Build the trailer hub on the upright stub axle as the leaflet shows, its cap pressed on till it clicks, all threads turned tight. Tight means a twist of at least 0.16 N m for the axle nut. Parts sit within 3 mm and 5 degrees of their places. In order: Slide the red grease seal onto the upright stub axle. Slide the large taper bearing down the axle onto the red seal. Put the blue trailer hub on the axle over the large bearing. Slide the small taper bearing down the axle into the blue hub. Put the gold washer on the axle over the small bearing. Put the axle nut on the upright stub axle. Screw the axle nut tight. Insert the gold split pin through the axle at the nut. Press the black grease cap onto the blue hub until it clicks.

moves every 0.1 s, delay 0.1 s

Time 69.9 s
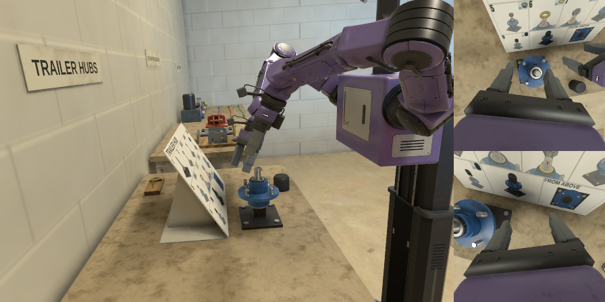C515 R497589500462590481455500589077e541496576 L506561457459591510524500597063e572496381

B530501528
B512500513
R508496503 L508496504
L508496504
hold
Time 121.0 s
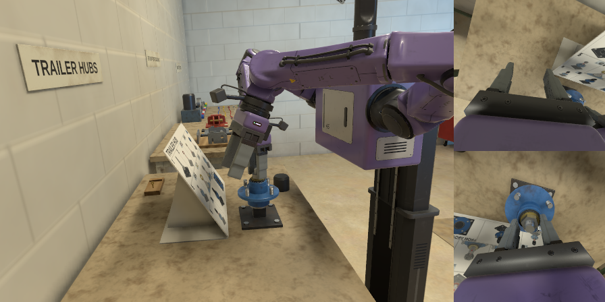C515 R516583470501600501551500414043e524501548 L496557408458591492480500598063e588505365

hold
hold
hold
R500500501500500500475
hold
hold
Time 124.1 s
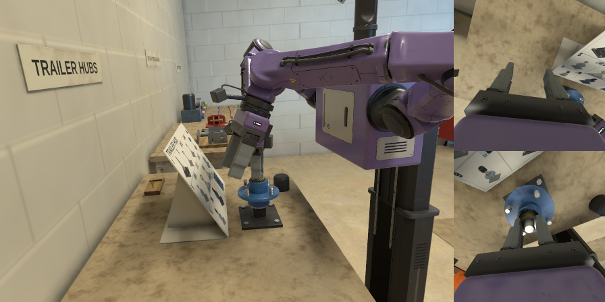C515 R516583469499600500543501590029e529492544 L496557408458590492480500598063e588505365

R499500501500540500500
R499500501501533500500
R499500501500527500500
R499500501500522500500
R499500501500515500500
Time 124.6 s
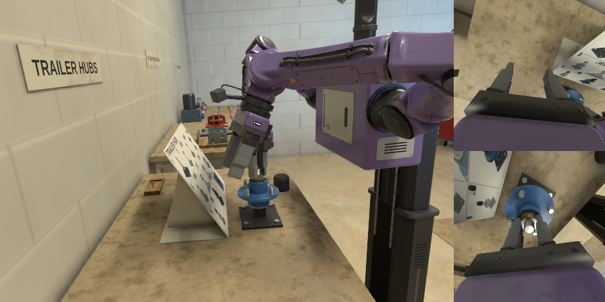C515 R516583469499600500581501558029e530491543 L496557408458590492480500598063e588505365

R499500501501509500500
hold
hold
hold
R499500501500502500517
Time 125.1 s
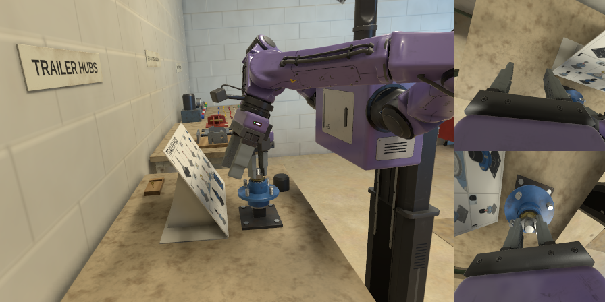C515 R516583469499600501586500550029e531491543 L496557408458590492480500598063e588505365

hold
R500500501500501500500
hold
hold
hold
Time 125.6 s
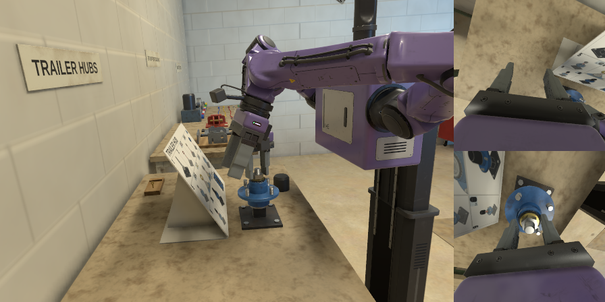C515 R516583470499600501587500549046e531491543 L496557408458590492480500598063e587505365

hold
hold
R500490500
R500479501
R497467509500501500500
R494464521500502500500
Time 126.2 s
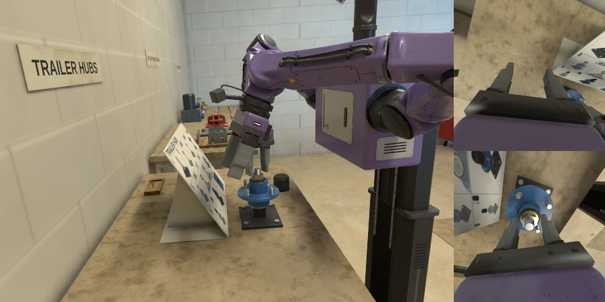C515 R516578470499600501587500549046e532489545 L496557408458591492480500598063e588505365

R490474538499504500500
R486488552498507500500
R482500562497512501500e511495555
R479505566497517501500
R478506566496521501500
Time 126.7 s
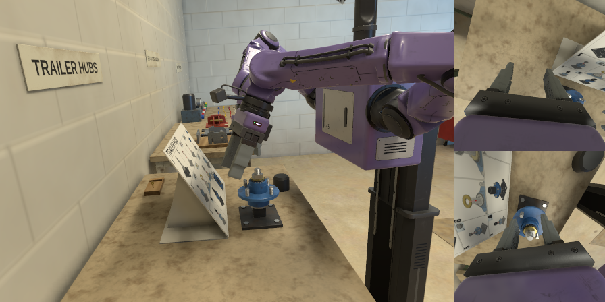C515 R509572490498600498592503538046e536485565 L496557408458591492480500598063e588505365

R478505564496523502500
R477504563496524502500
R476503563496524503480
R474504563496525503500
R473505562496525504500
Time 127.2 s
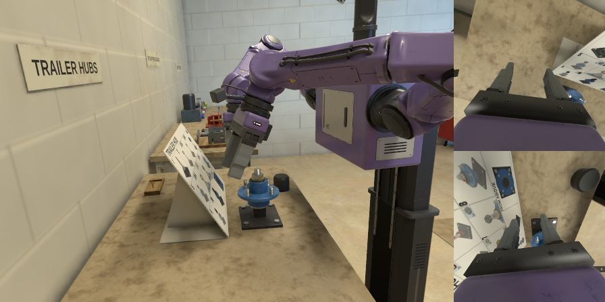C515 R500574516493599492600507506026e545488587 L496557408458590492480500598063e588505365

R472506562496525504500
R471507561497524504500
R470508561497524504500e520513528
R468509561498525504500e517513523
R465510560498525505500
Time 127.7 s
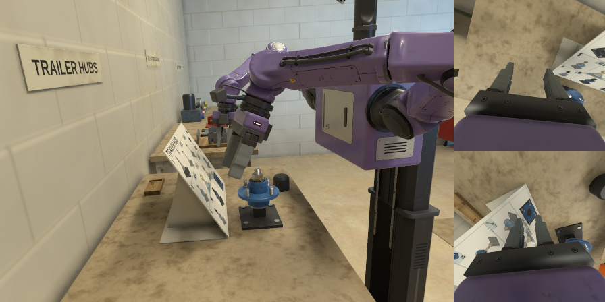C515 R488577541485598490595511471026e554495602 L496557408458590492480500598063e588505365

R463512559499525505500
R460513556499525506500
R456514554499525506500
R452516549499525506500
R448518544500525506500
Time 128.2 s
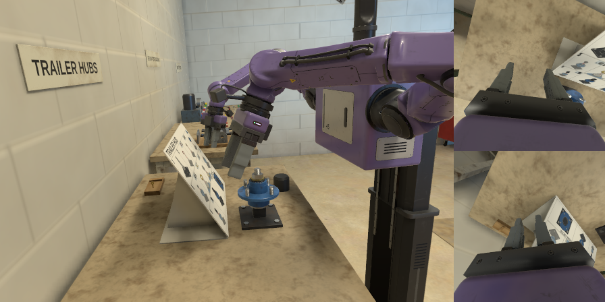C515 R472582563475597494578516440026e554501606 L496557408458590492480500598063e588505365

R442520535500523506500
R437522526500521505500
R432523514500517504500
R431524504501513504500
R434522495501508503500
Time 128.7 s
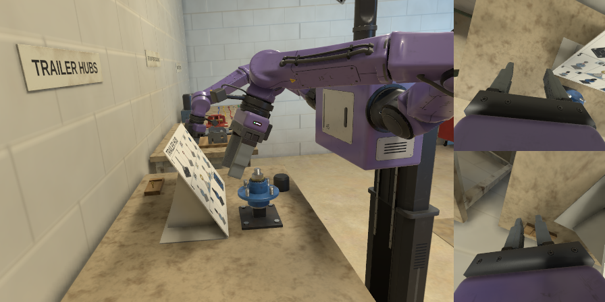C515 R447591574469595502557520421026e538507596 L496557408458590491480500598063e588505365

R441520490
R454515489
R468510491
R482505494
hold
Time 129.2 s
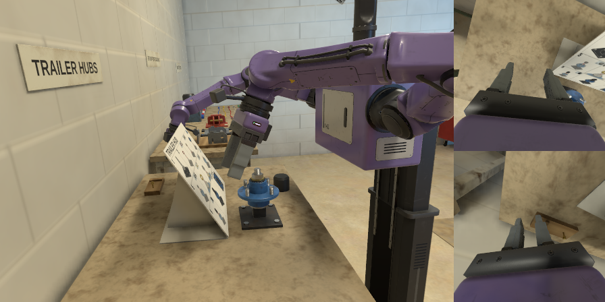C515 R429597571468595503554521419026e525517583 L496557408458590491480500598063e588505365

hold
hold
hold
R501500502500501500500
R502500503 L501500499 B501500503
R505500505 L502500497 B503500506
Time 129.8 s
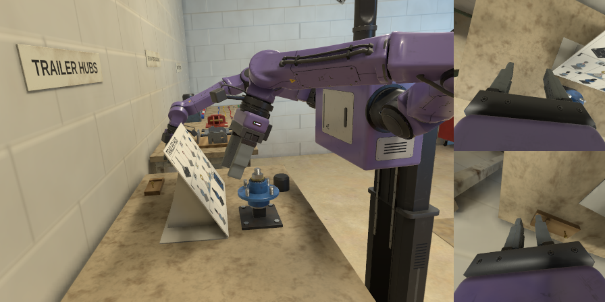C515 R429597571468595504554521418026e524517583 L496557408458590491480500598063e588505365

R507500506 L504500495500499500500 B505500510
R509500508500501500500 L505500493 B506500513
R511500512500502500500 L505500492500498500500 B507500517
R515500516500503500500 L506500492500498500500 B508500519
R519499520500503500500 L506500493500498500500 B509500521
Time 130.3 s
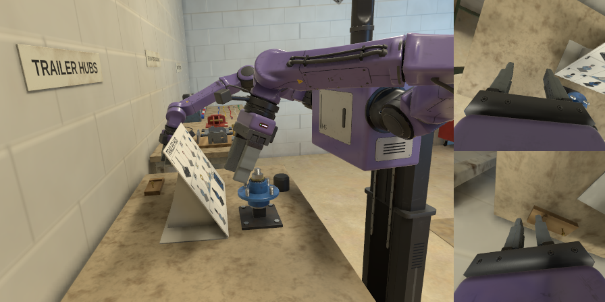C515 R426597565467595503556522420026e520515583 L499557400459590489474500597063e593507362

R522500525500504500500 L505500494 B510500522
R524500530500504500500 L504500496500499500500 B511500524
R525500533500505500500e521489526 L503500497500499500500 B511500524
R526500535500505500500 L502500497 B511500525
R527500536500505500500 B511500525
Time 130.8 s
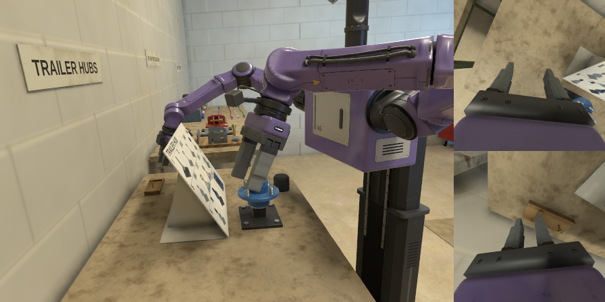C515 R424597562467594502558522421026e515511585 L503557388460591485465500594063e601508359

R527500537500505500500 B511500524
R526501537500505499500 B511500522
R525501537500506499500 L499500502 B510500521
R524501536500506499500 L498500503 B509500519
R522500533500505500500 L497500504 B507500517
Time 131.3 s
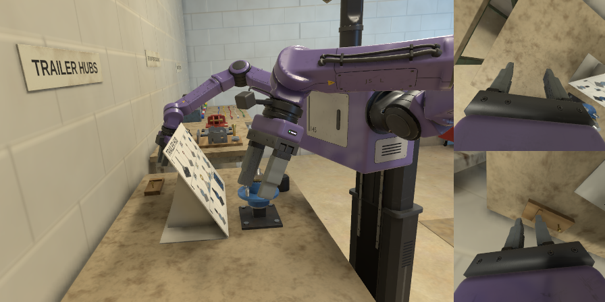C515 R424597562467594502558521421026e513510589 L506557379462591482457500590063e606508358

R520500530500505500500 L496499504500501500500 B506500513
R517500527500504500500 L495499505500502500500 B505500510
R514500523500504499500 L494499505 B504500507
R510500519 L493500506500502500500
R508500515501502500500 L493500506500502500500
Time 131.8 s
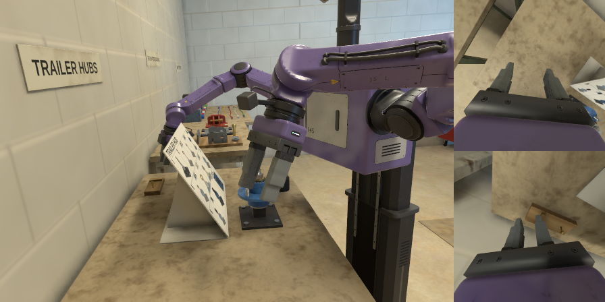C515 R426597566468595502556521420026e515512594 L506557377462591481456500590063e606506358

R507500512501502500500 L494500506
R505500509 L495499505500502500500
L496500503500501500500
L498500501
R500500501
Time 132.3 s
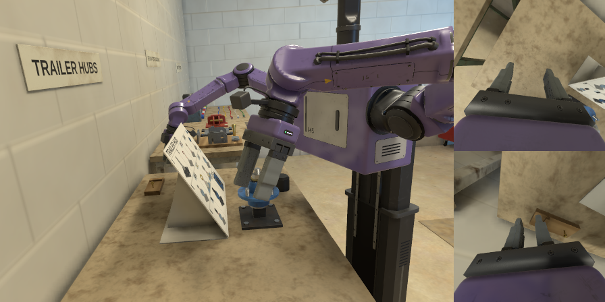C515 R428597570468595503555522419026e518513596 L504557379462591482458500591063e603505359

hold
hold
hold
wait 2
Re497487492
Re494474483
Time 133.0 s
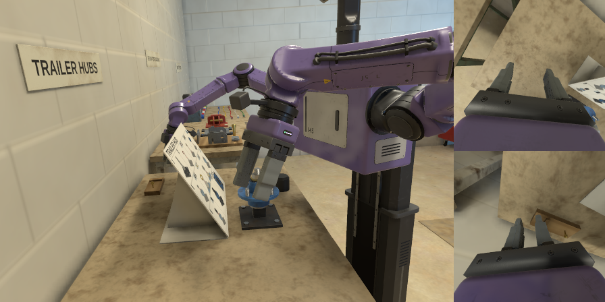C515 R428597570468595503554522419026e518512596 L504557379462591482458500591063e603505359

Re490465474
Re489464469
Re489467467
Re489470465
Re489474465
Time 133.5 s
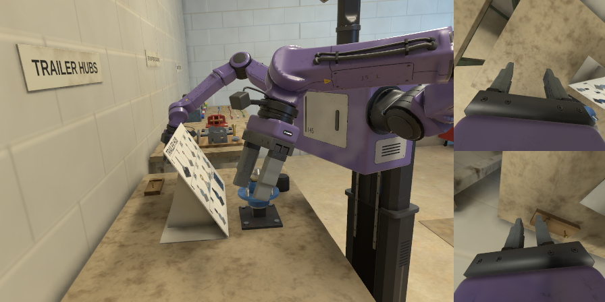C515 R428597570468595504555522419026e513498583 L504557379462591482458500591063e603505359

Re490478466
Re491483470
hold
hold
hold
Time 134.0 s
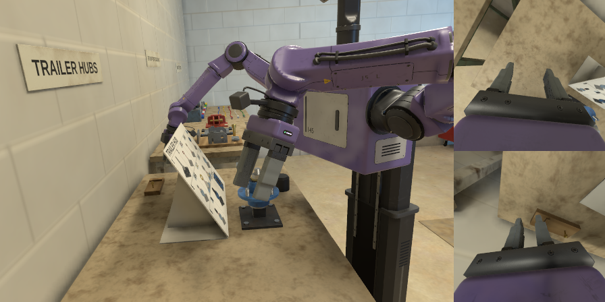C515 R428597570468595504554522419026e510492573 L504557379462591482458500591063e603505359

hold
hold
hold
R501500500
R503500503 L501500499 B501500502
R505500506500501500500 L502500498 B503500506
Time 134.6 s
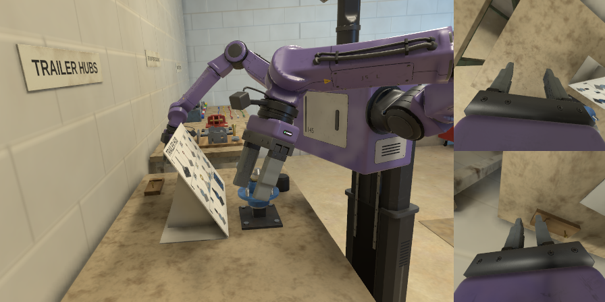C515 R428597570468595504555522419026e510492573 L504557379462591482458500591063e603505359

R508500508 L505500496500499500500 B505500511
R510500510500502500500 L507500494500498500500 B507500515
R513500513 L508500492 B508500518
R517500518500503500500 L508500493500498500500 B510500520
R520500524500503500500 L507500494500498500500 B511500522
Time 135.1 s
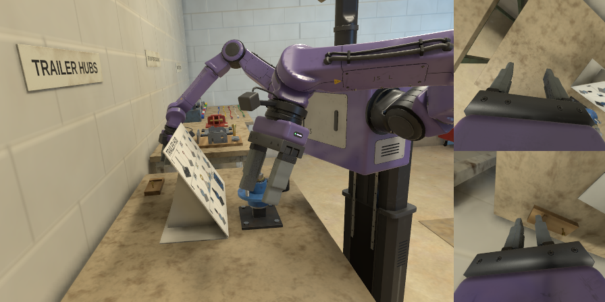C515 R425597565467594503556522420026e506490570 L508557372463591480452500588063e610507357

R523501529500504500500 L506500496500498500500 B512500523
R524501531500504500500 L504500497 B511500524
R525500533500505500500 L503500498 B511500523
R525500534500505499500 B511500522
R525500534500505499500e516492507 L500499501 B510500519
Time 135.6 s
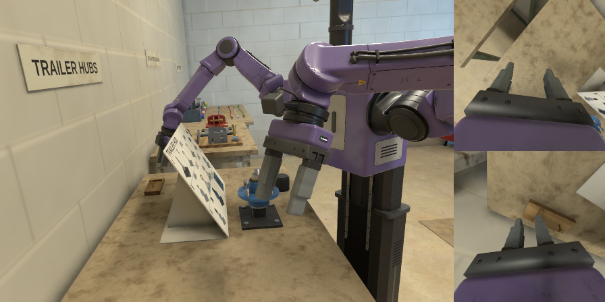C515 R423597562467594502558522422026e502487566 L515557362465591476444500583063e617508356

R522501533500505499500e512490500 L497500502 B508500517
R520500530501505500500e510489495 L495500503500501500500 B507500514
R517499527501504500500e508491497 L494500504 B505500510
R514499522500504500500e507494500 L492500505500502500500 B503500505
R511500519500503500500e506497502 L491500506500502500500
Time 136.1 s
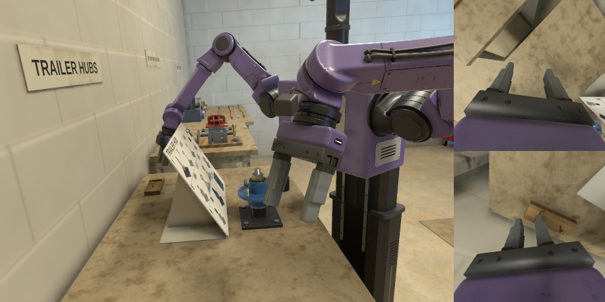C515 R424597564467594503557522421026e500484561 L517557357466591475440500580063e618507356

R509501515500503500500e505499503 L491499506500502500500
R506501511e504500503 L492499505500502500500
R503500507 L494499503
hold
hold
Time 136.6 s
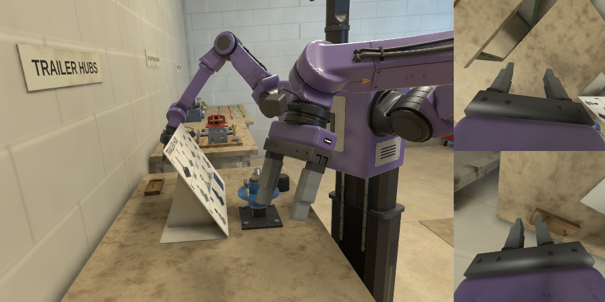C515 R427598569468595503555522419026e502484562 L513557359466591476443500582063e615505356

hold
R497500498499502498500
R493500494498505496500
R487501486497509492500
R482501479496513489500
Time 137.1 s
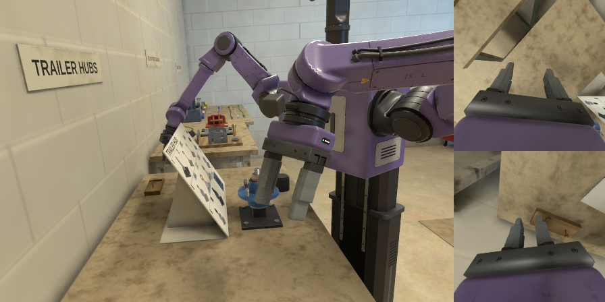C515 R426598569470595503553519417026e499485561 L513556359465591476443500582063e614505356

R480501471495515488500
R482501467495515488500
R486501463495513489500
R490501461496510491500
R495500460497508493500
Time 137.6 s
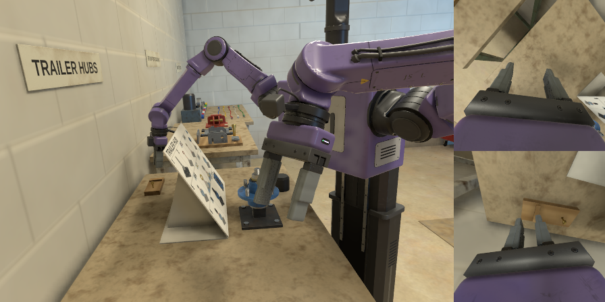C515 R419598556487599501537506407026e489489553 L513557359465591476443500582063e615505356

R498500459497506495500
R499500460498505496500
R500501462498504497500
R500501469499503497500
R501501478499503498500
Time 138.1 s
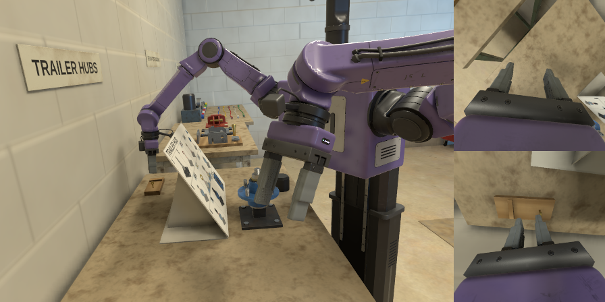C515 R418598540494600499530501404026e485489545 L513557359465591476443500582063e615505356

R500500488
hold
hold
hold
hold
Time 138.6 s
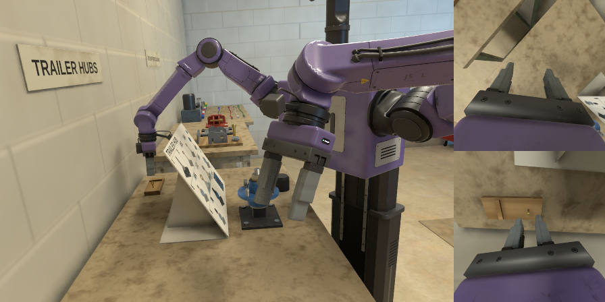C515 R418599536495600499528500404026e485490543 L513557359465591476443500582063e615505356

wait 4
R500504500500503500500
R500510501500505500500
R500519501500507500500
R499524501500508500500
R499524501
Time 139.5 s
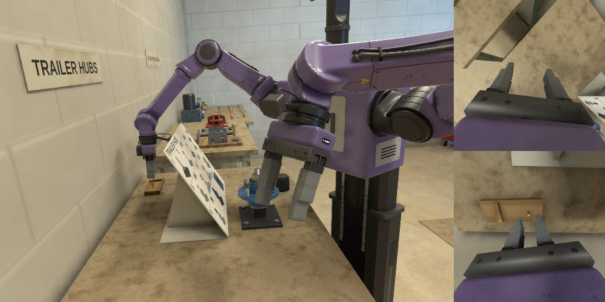C515 R418603536495600499521500402026e483492542 L513557359465591476443500582063e615505356

R499519501
R500511500
hold
hold
hold
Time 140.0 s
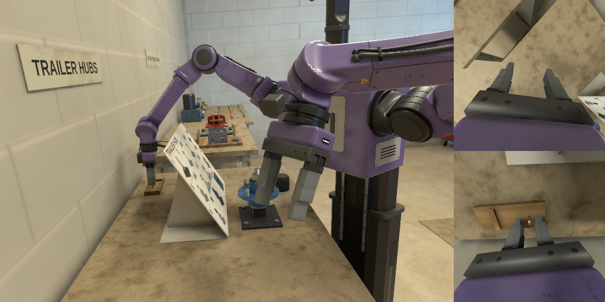C515 R418608536495600499518500402026e480495542 L513557359465591476443500582063e615505356

R500500500500500500474
hold
hold
hold
hold
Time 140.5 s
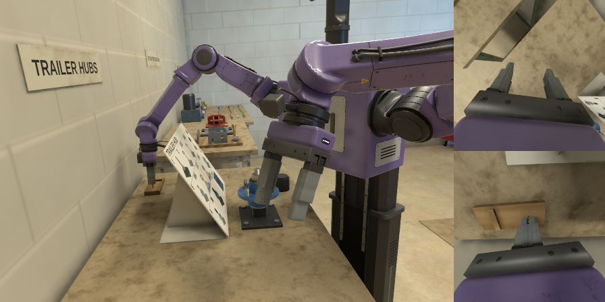C515 R418608536495600499518500402003e480495542 L513557359465591476443500582063e615505356

hold
R500492500
R500484500
R499476500
R498473502500499500500
R496474513500494501500
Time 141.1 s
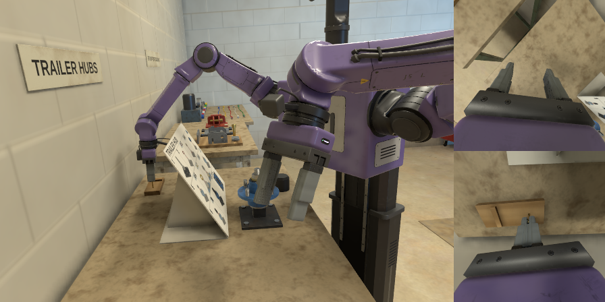C515 R417603536495600499519500402003e483492542 L513557359465591476443500582063e615505356

R495478526501489502500
R497485540502483502500e511496522
R499490549503479503500
R502492552504476504500
R504491551504475504500
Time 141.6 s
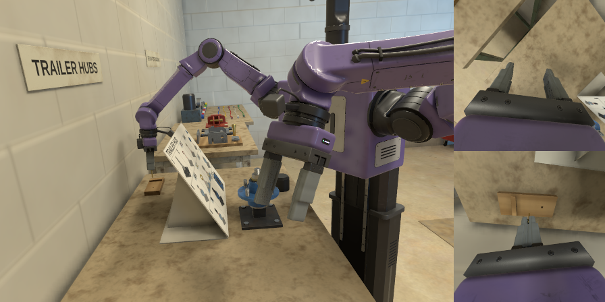C515 R416596549492600500537503407003e488490552 L513557359465591476443500582063e615505356

R507490547504476504500
R508489541504479503500
R507491531503484503500
R505493521502489502500
R503496511501494501500
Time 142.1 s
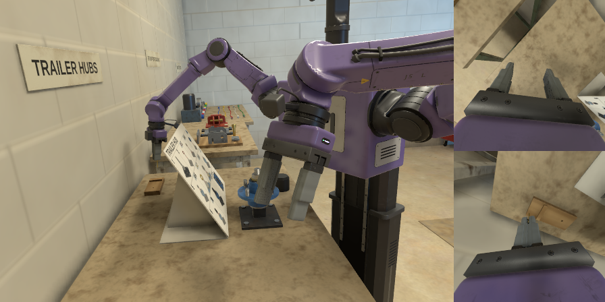C515 R419592566487599501563509423003e495489562 L513557359465591476443500582063e615505356

hold
hold
hold
hold
B494500500
B485500499
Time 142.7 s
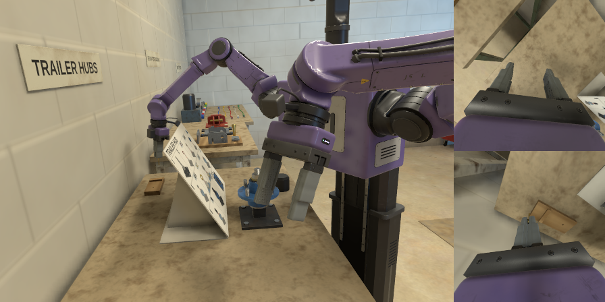C515 R419591568486599501566510426003e496489563 L513557359465591476443500582063e615505357

B473500498
B462500497
B451500496
B443500495
B437500495
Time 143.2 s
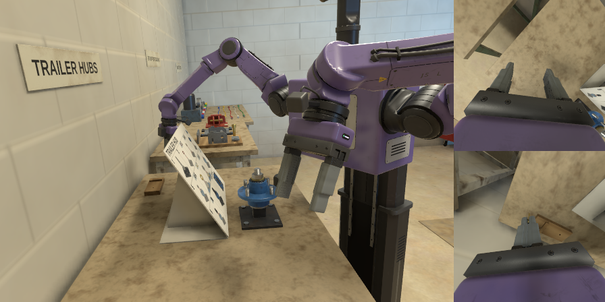C515 R434591578486599501566510425003e514489574 L527557368465591476443500582063e631505367

B433500495
B429501495
B428501494
B429501496
B432500498
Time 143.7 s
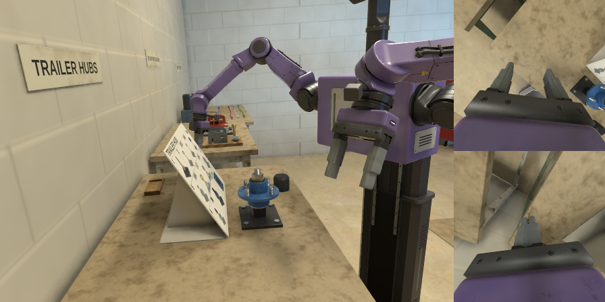C515 R467591599486599502564510424003e546489593 L555557388465591477445500583063e659505384

B437500497
B444500497
B453500496
B462500497
B473500498
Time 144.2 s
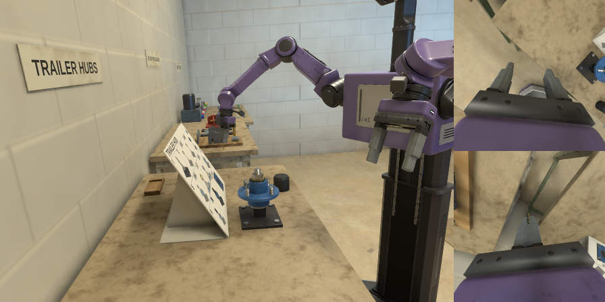C515 R493591615486599502563510423003e571489607 L580556403464591477446500584063e682505397

B485500499
R498501499
hold
hold
hold
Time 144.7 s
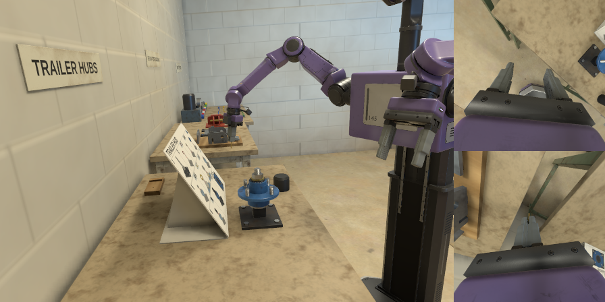C515 R498591618486599502563510423003e574489609 L583557405465591477446500584063e685505399

hold
hold
R500499498500499500500
R500499492501495498500
R501496483503489496500e499499497
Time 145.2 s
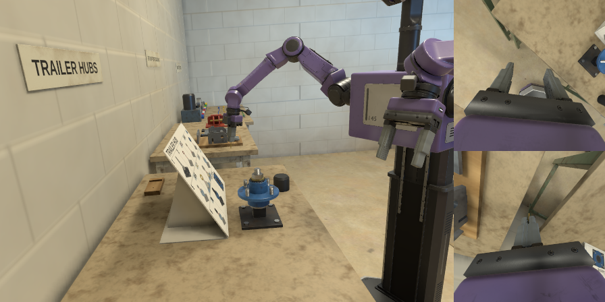C515 R498591618486599502563510423003e574489609 L584557405464591477446500584063e685505399

R503493474505481494500e498498495
R503489464508474493500e497497492
R504487456512466491500e495496488
R503485448516460490500e492495483
R502484442520456490500e489495477
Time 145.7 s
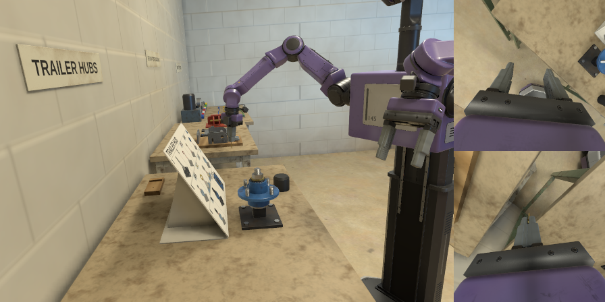C515 R499588605494599509586510449003e572487605 L584557405465591477446500584063e685505399

R501483437525452492500e487495471
R499481431529450495500e485495465
R497480423532448500500e485496460
R496480414533449505500e484498455
R498482406533450510500e483502452
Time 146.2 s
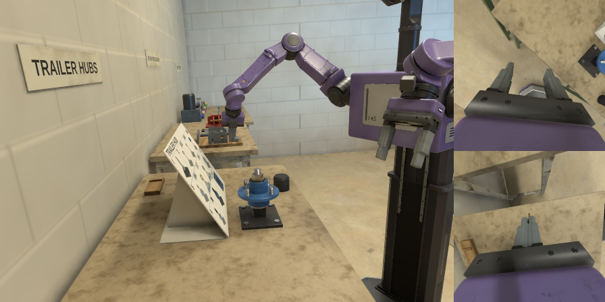C515 R499580577485590541598507520003e566485590 L584557405465591477446500584063e685505399

R502484398531451514500e483505449
R510486391527452517500e484509446
R519487386523454519500e487512444
R530489384518456520500e490515443
R541490387514459520500e494517442
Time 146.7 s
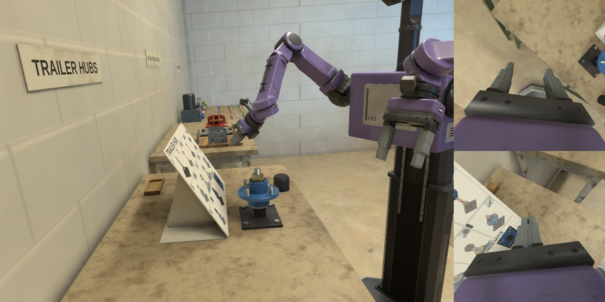C515 R502574534437562547561502579003e560489568 L584557405465591477446500584063e685505399

R549491394510462520500e498517444
R555491404507466518500e502516448
R556491417504470515500e505515454
R553492432503474512500e507512461
R545493448502479510500e508509470
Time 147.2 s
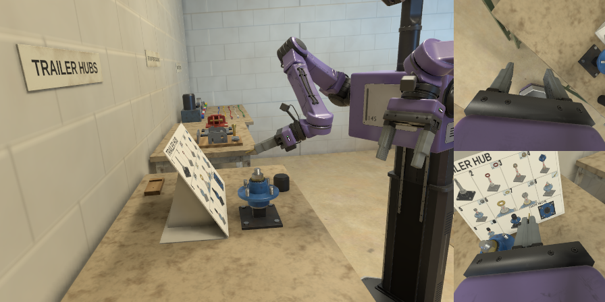C515 R523570493408537513515501599003e561495547 L584557405465591477446500584063e685505399

R533494465501485507500e507506479
R519496480e504504488
hold
R502500498500499501500
hold
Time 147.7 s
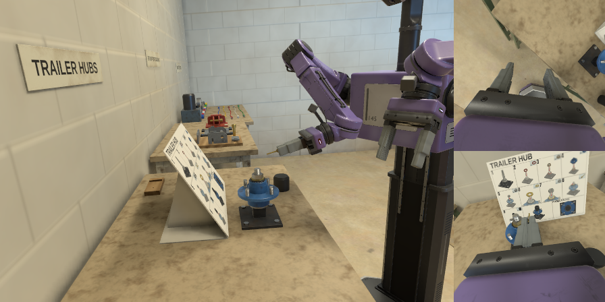C515 R534568481405530498498500600003e563497541 L584557405464591477446500584063e685505399

hold
hold
R499504494500500503500
R497509488500500506500
R496516480499500510500
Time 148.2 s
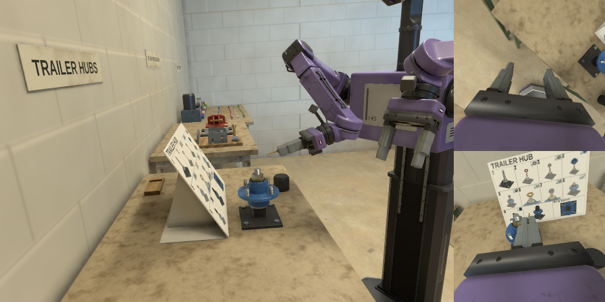C515 R534569480404528498498500600003e564498538 L584557405465591477446500584063e685505399

R495521476499500513500
R493523476499500514500
R493523479500500513500
R493519486500499510500
R495514491500499507500
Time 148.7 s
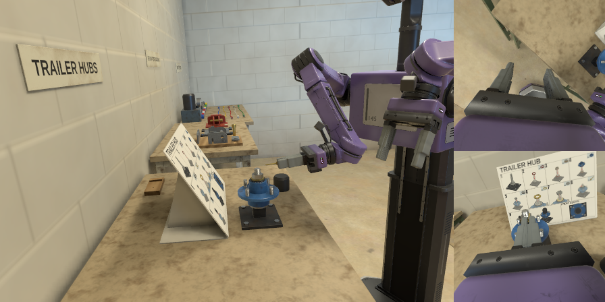C515 R531577471401510498498500600003e570508523 L584557405465591477446500584063e685505399

R497508496500499504500
hold
hold
hold
hold
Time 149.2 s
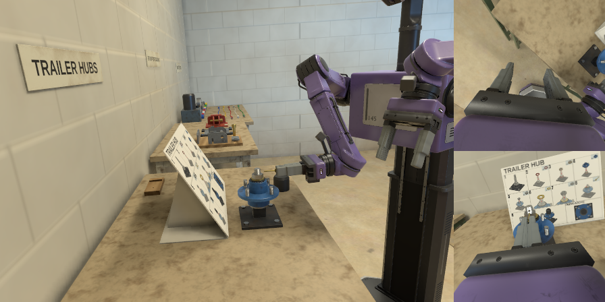C515 R530580469400505497497500600003e571511521 L584557405465591477446500584063e685505399

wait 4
R498500501
R495499501
R492499501
R491500501
R491500500
R491500500
